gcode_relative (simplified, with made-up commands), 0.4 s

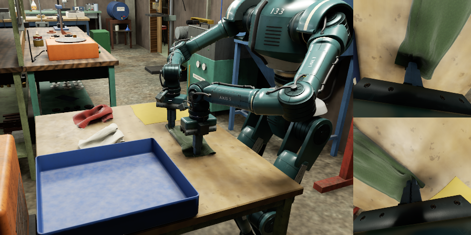R 424 -115 27, -1 0 -100, 77 -64 0, 2. L 422 105 15, 1 0 -100, -100 1 -1, 0. Base. Camera 873 958 518, -37 -85 -37, -92 40 2

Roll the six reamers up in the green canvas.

T1 G91 G1 X-0.2 Y-0.1 Z1.2 A0.0 B0.0 C0.0 S0.0
T2 G91 G1 X-1.7 Y0.5 Z0.9 A0.3 B0.0 C0.1 S40.0
